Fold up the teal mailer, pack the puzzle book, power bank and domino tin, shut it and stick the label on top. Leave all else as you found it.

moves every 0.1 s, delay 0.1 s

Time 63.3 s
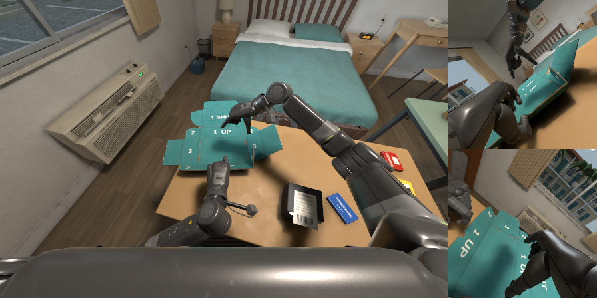C555 R512619360486599502403486518071t516488623i515605624m506543574r490540566l478539560e591588299 L497631317500584554490554416016t517475607i517433608m507456570r490460562l478461556e428630241 E500554

R485523505500499494500 L463494504505510505500t499505500r500500502l501500502e445481503
R486521504499499494500 L463494503505510505500t501502500r500500502e444475502
R488523503499498494500 L463498502505510506500l500500502
R490523503499499495500 L464502500506510506500r500500501l500500501
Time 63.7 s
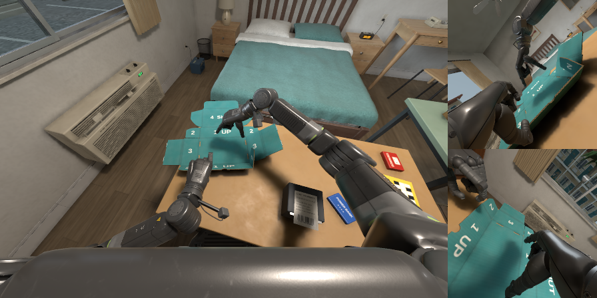C555 R506629362495600500401495516072t516488623i515606624m506543574r490540566l478539560e584589302 L482628319502580560474558423027t516482607i516424608m507457574r490459565l479461558e406622242 E500554

R492524503500499496500 L466509496506510505500
R493525502500499497500 L468514492505510505500
R495525501 L471519494505509505500
R497525501 L475523499505508505500e476473493
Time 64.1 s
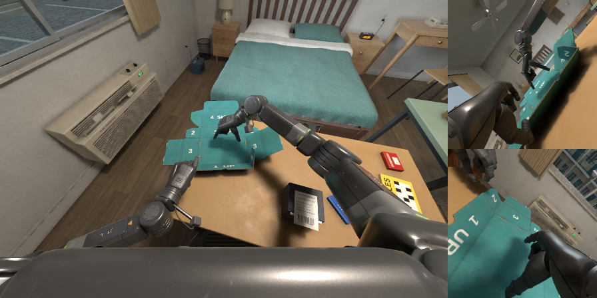C555 R503639363500600500401500514072t516488623i515606624m506543574r490540566l478539560e577591303 L468633318505575566459562433027t517482607i516423608m507457574r490460566l478461559e386607238 E500554

R500520501 L482525511503505503500e489488501
R501517500 L489523521
R501519500 L495514517
R501519500
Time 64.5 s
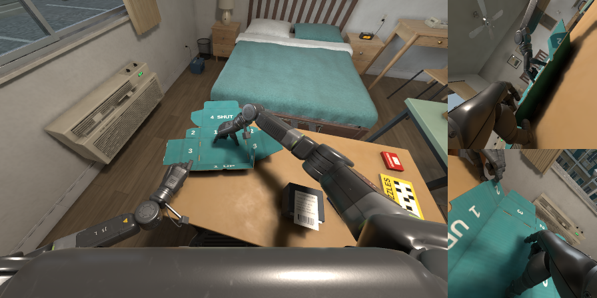C555 R503648363500600500401500514072t516488623i515606624m506543574r490540566l478539560e574594302 L461643323507573568453563438027t516482607i516423608m507457574r490460566l478461559e380601237 E500554

R502516499
Rt498503501
hold
Rt499504501
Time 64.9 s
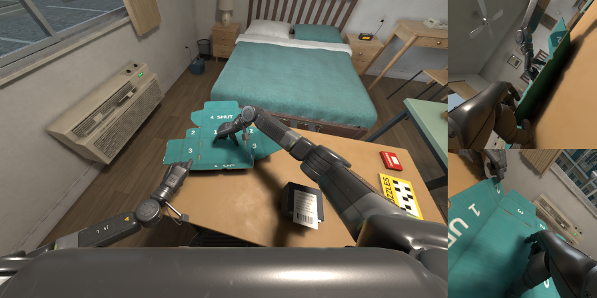C555 R502649365499600501401499514074t515485622i515605624m506543574r490540566l478539560e572595303 L461643325507573568453563438027t517482607i516423608m507457574r490460566l478461559e381602239 E500554

Ri500502499
Rt499505502
Rt498506502 L501500502
Rt498507502i499502499 L502500503
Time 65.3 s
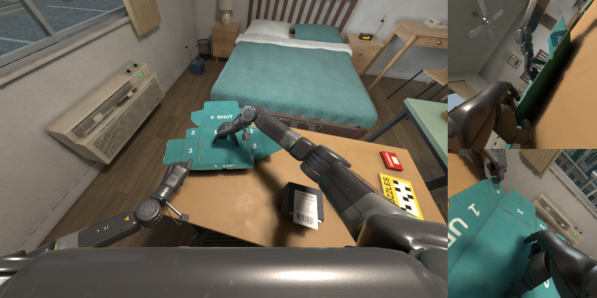C555 R502649365499600501401499514074t516485622i516605624m506543574r490540566l478539560e572595303 L461643325507573568453563438027t517482607i516423608m507457574r490460566l478461559e381602239 E500554

hold
Rt498507502
hold
Rt498508502
Ri499500500
Rt498509502i499498500
Rt498509503i499497501
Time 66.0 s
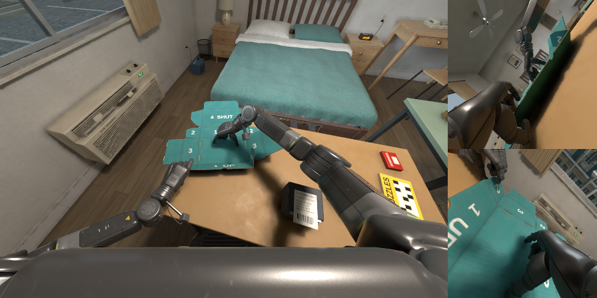C555 R502649365499600501401499514074t515486622i515606623m506543574r490540566l478539560e572595303 L461643325507573568453563438027t517482607i516423608m507457574r490460566l478461559e381602239 E500554

Rt498510503i499495501
Ri499493502
Rt498511503i499492502
Ri500491503 L500501502
Rt498512503i500489503 L498500508501501500500
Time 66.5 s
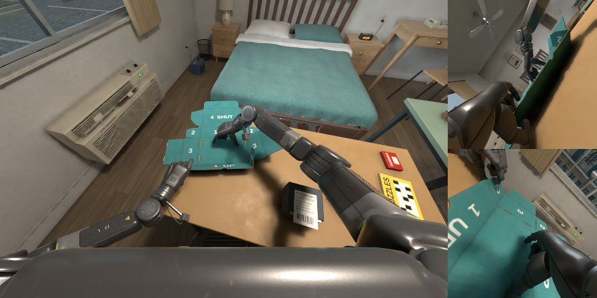C555 R502649364499600501401499514074t515485622i515605623m506543574r490540566l478539560e572595303 L461643325507573568453563438027t517482607i516423608m507457574r490460566l478461559e381602239 E500554

Ri500488503 L495498516502501501500
Rt498513503i500487503 L494493523496502502500
L495488526488504503500
Rt498514504 L501485526483506505500
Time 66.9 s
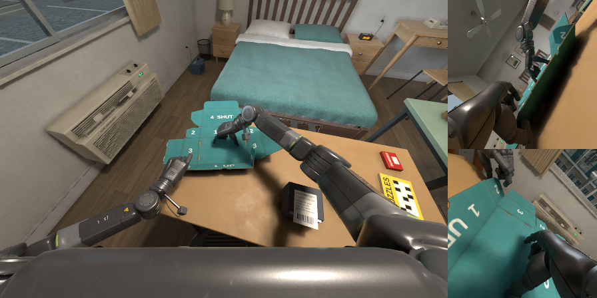C555 R502649365498600501401498514074t515485622i515604624m506543574r490540566l478539560e572595303 L459641332507575566451560437027t517482607i516423608m507457574r490460566l478461559e380601242 E500554

Rt498515504 L507486524481508506500t499500500
Rt498514504 L512488522480509507500
L517489519480510507500
L524490516479511507500
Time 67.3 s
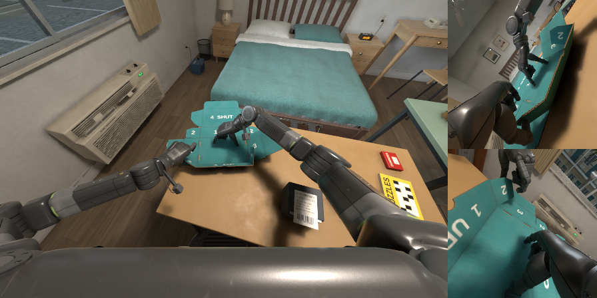C555 R502649364498600501401498514073t515485622i515603624m506543574r490540566l478539560e572595303 L463637339505590543438537430028t516483607i516423608m507457574r490460566l478461559e377590262 E500554

Rt498515504 L529493512479512506500
L532496508479513505500t500500499
Rt498516504 L534500503480513505500
L534504499484513503500e526490536
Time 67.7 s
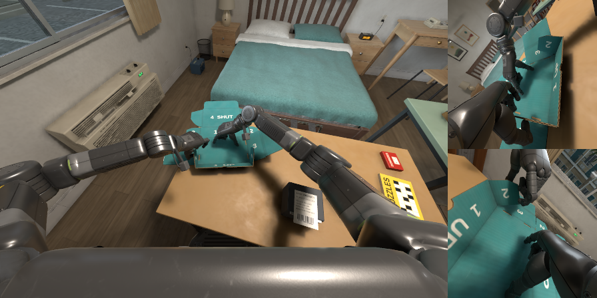C555 R502649364498600501401498514073t515485622i515603624m506543574r490540566l478539560e572595303 L474635342502599515424511436027t516483607i516423608m507457574r490460566l478461559e384581283 E500554

Rt498517504 L532507495488513501500
L527510492493512500500
Rt497517504 L523514489497511500500
L518515488500510500500t501500500
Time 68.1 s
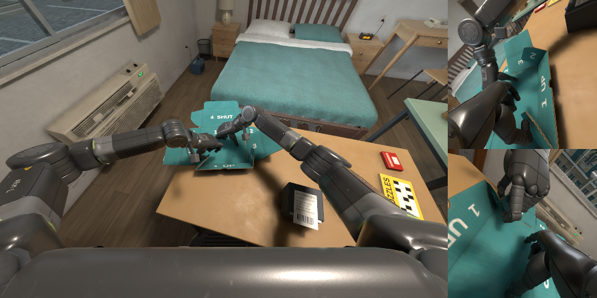C555 R502649364499600501401499514073t515485622i515604624m506543574r490540566l478539560e572595302 L486638338500600500413500450027t516482606i516423608m507457574r490460566l478461559e394579295 E500554

Rt497516504 L514515488500509500500
L510513490500507500500
Rt497515504 L506510493500505499500
L495493502500503499500
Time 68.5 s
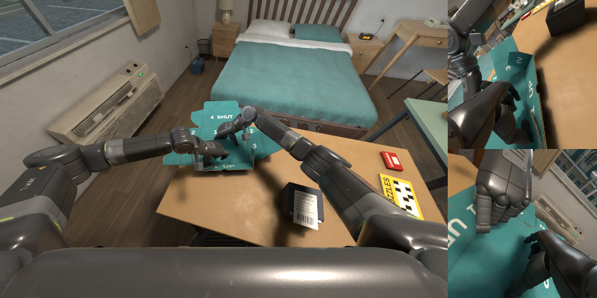C555 R502649364499600501401499514073t515485622i515604624m506543574r490540566l478539560e572595303 L492644333500600500408500461027t516482606i516423608m507457574r490460566l478461559e398583297 E500554

L480469515500500498500
Rt497516504 L472455531501499498500
L472458543501498498500
L471472552500498498500
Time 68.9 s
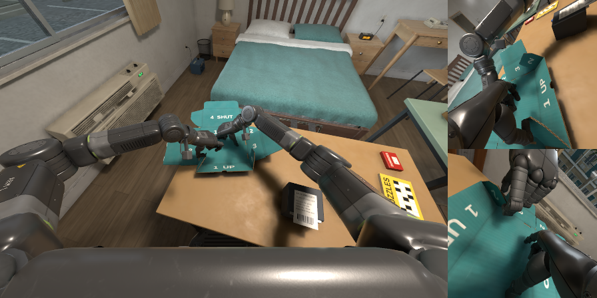C555 R502649364499600501401499514073t515486622i515604624m506543574r490540566l478539560e572595303 L484631341502600502408503462027t516482606i516423608m507457574r490460566l478461559e393577296 E500554

Rt497517504 L467488555500498497500
L464505553501499497500
Rt497518504 L461516552501499498500
L461522550501499498500
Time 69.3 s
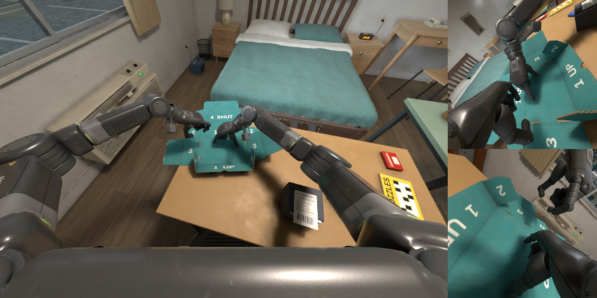C555 R502649364499600501401499514073t515486622i515604624m506543574r490540566l478539560e572595303 L470628363507600502409507459027t516482606i516423608m507457574r490460566l478461559e392573297 E500554

L461526548502498498500
Rt498519505 L466537540e523515510
L476550525501499499500e526520508
Rt497518504 L486545513
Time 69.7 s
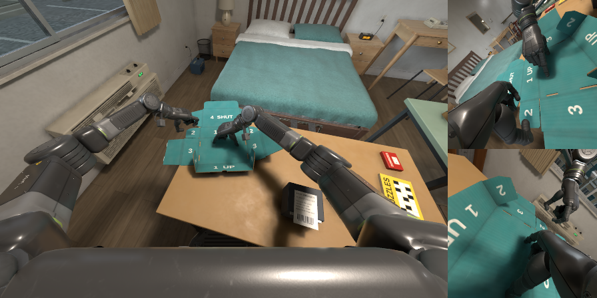C555 R502649364499600501401499514073t515486622i515604624m506543574r490540566l478539560e573595302 L455640380510599504410510458027t516482606i516423608m507457574r490460566l478461559e400579300 E500554

L494524505
Rt497519505 L499505502
hold
hold
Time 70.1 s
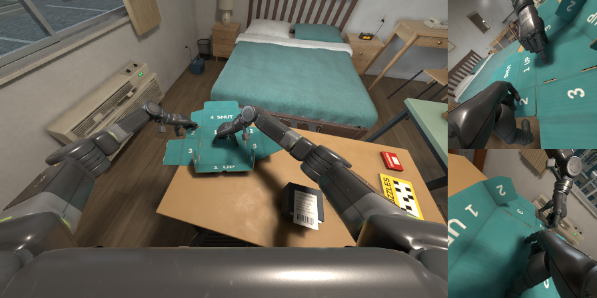C555 R502649364499600501401499514073t515486622i515604624m506543574r490540566l478539560e572595302 L453649382510599504410511458027t516482606i516423608m507457574r490460566l478461559e406584301 E500554

hold
Rt497519505
hold
Rt497520505
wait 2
Rt497520505
Rt497521504
L500503503502499495500
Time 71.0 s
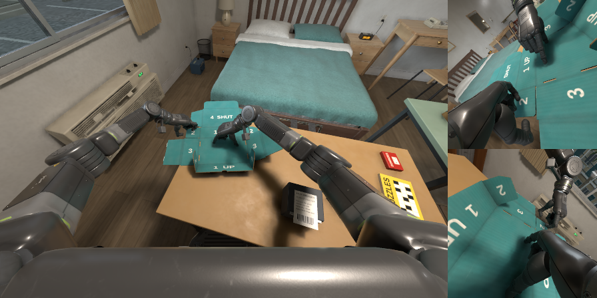C555 R502649364499600501401499514072t515487622i515604624m506543574r490540566l478539560e572595302 L453649382510599505410511458027t516482606i516423608m507457574r490460566l478461559e406584301 E500554

L499507506507497486500
Rt496519504 L500511506511494479500
Rt499518504 L501511504513490477500
Rt498518504i499487503 L506509502511491481500
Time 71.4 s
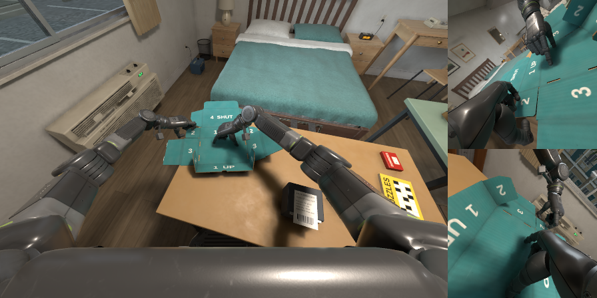C555 R502649364499600500401499514072t515487622i515604624m506543574r490540566l478539560e572595302 L454652384530594517418534455027t516482606i516423608m507457574r490460566l478461559e406591297 E500554

Rt496519504 L512504502507495489500
Rt494520504 L514496502504501494500
Rt495520504 L509487501502505496500
Rt496520504 L505480500501507497500
